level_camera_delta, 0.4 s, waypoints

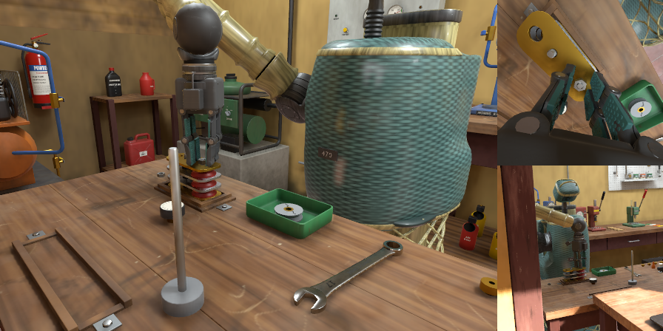R -91 176 635, 0 100 0, 98 0 -20, 26. Camera 1075, 0 30 95, 100 0 0

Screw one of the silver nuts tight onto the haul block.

R500500500500405500500
